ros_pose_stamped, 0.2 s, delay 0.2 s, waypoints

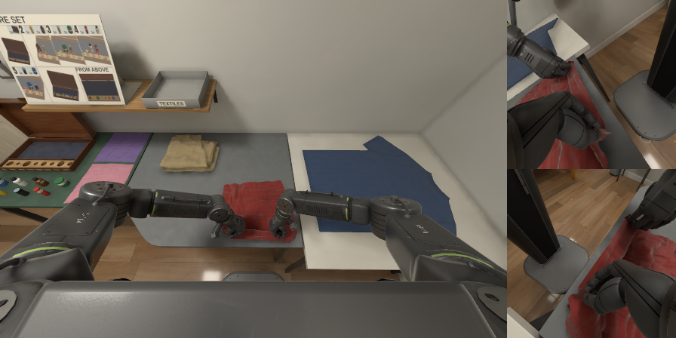R 315 -125 45, -30 -48 -83, -8 88 -47, 0, tips 14 37 102, 18 48 105, 4 47 105, -11 42 102, -23 44 92. L 315 84 54, -16 30 -94, -2 95 30, 0, tips 11 -30 104, 17 -40 105, 3 -39 105, -11 -38 102, -23 -40 91. Base. Head 0 54. Camera 127 -1 796, 58 0 -81, 0 -100 0
right_pose: {position: {x: 0.3150, y: -0.1254, z: 0.0446}, orientation: {x: 0.002, y: -0.956, z: 0.249, w: 0.156}}
right_gripper: {position: 0.0000}
right_thumb: {thumb_x: 0.0136, thumb_y: 0.0366, thumb_z: 0.1025}
right_index: {index_x: 0.0185, index_y: 0.0478, index_z: 0.1051}
right_middle: {middle_x: 0.0035, middle_y: 0.0474, middle_z: 0.1052}
right_ring: {ring_x: -0.0109, ring_y: 0.0420, ring_z: 0.1023}
right_little: {little_x: -0.0232, little_y: 0.0437, little_z: 0.0915}
left_pose: {position: {x: 0.3152, y: 0.0841, z: 0.0542}, orientation: {x: 0.021, y: -0.985, z: -0.152, w: 0.080}}
left_gripper: {position: 0.0000}
left_thumb: {thumb_x: 0.0111, thumb_y: -0.0296, thumb_z: 0.1038}
left_index: {index_x: 0.0174, index_y: -0.0397, index_z: 0.1047}
left_middle: {middle_x: 0.0030, middle_y: -0.0393, middle_z: 0.1053}
left_ring: {ring_x: -0.0109, ring_y: -0.0384, ring_z: 0.1018}
left_little: {little_x: -0.0229, little_y: -0.0400, little_z: 0.0914}
base: {forward: 0.0000, left: 0.0000, turn_left: 0.000}
head: {pan: 0.002, tilt: 0.950}

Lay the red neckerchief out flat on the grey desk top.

right_pose: {position: {x: 0.3178, y: -0.0936, z: 0.0281}, orientation: {x: 0.001, y: -0.958, z: 0.244, w: 0.153}}
right_thumb: {thumb_x: 0.0146, thumb_y: 0.0516, thumb_z: 0.0955}
right_index: {index_x: 0.0173, index_y: 0.0372, index_z: 0.1010}
right_middle: {middle_x: 0.0040, middle_y: 0.0430, middle_z: 0.1024}
right_ring: {ring_x: -0.0109, ring_y: 0.0429, ring_z: 0.1023}
right_little: {little_x: -0.0231, little_y: 0.0446, little_z: 0.0915}
left_pose: {position: {x: 0.3185, y: 0.1156, z: 0.0486}, orientation: {x: 0.022, y: -0.985, z: -0.154, w: 0.080}}
left_gripper: {position: 0.0008}
left_thumb: {thumb_x: 0.0149, thumb_y: -0.0490, thumb_z: 0.0961}
left_index: {index_x: 0.0159, index_y: -0.0277, index_z: 0.0990}
left_middle: {middle_x: 0.0039, middle_y: -0.0338, middle_z: 0.1023}
left_ring: {ring_x: -0.0109, ring_y: -0.0392, ring_z: 0.1017}
left_little: {little_x: -0.0236, little_y: -0.0404, little_z: 0.0921}
base: {forward: 0.0000, left: 0.0002, turn_left: 0.000}
